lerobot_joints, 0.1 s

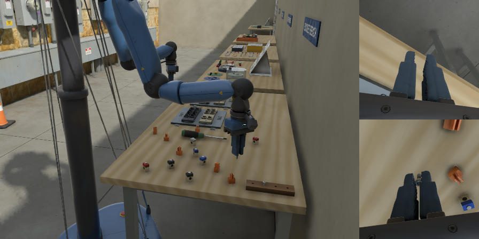R joints 45 15 86 0 -100 -142, 397 -535 81, 0 -1 -100, -99 -12 0, 9. L joints 27 13 91 0 -104 -39, 467 415 97, 0 1 -100, 20 98 1, 15. Torso joints 818. Base. Camera -138 -1402 564, 32 88 -34, 94 -34 0
{"right_j1.pos": 45.1, "right_j2.pos": 15.0, "right_j3.pos": 85.7, "right_j4.pos": -0.3, "right_j5.pos": -100.3, "right_j6.pos": -142.3, "right_grip.pos": 10, "left_j1.pos": 27.0, "left_j2.pos": 13.1, "left_j3.pos": 91.4, "left_j4.pos": -0.4, "left_j5.pos": -104.5, "left_j6.pos": -38.5, "left_grip.pos": 15, "t1.pos": 818.3, "forward.pos": 0.0, "left.pos": 0.0, "turn_left.pos": 0.0}

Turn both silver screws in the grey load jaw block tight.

{"right_j1.pos": 40.2, "right_j2.pos": 9.8, "right_j3.pos": 92.8, "right_j4.pos": 0.0, "right_j5.pos": -102.7, "right_j6.pos": -142.8, "right_grip.pos": 0, "left_j1.pos": 21.6, "left_j2.pos": 11.2, "left_j3.pos": 94.0, "left_j4.pos": -0.1, "left_j5.pos": -104.9, "left_j6.pos": -11.7, "left_grip.pos": 15, "t1.pos": 818.3, "forward.pos": 0.0, "left.pos": -0.1, "turn_left.pos": 0.0}
